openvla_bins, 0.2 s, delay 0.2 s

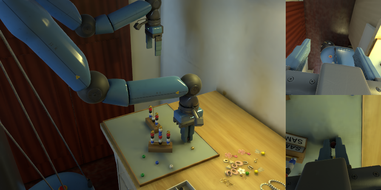R 164 158 1025, 3 86 51, 91 -24 34, 13. L 52 -223 1341, 3 86 51, 37 47 -80, 94. Base. Camera 695, -3 -86 -51

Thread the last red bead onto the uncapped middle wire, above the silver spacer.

105 99 131 128 128 128 24 128 128 128 128 128 128 255 128 128 128
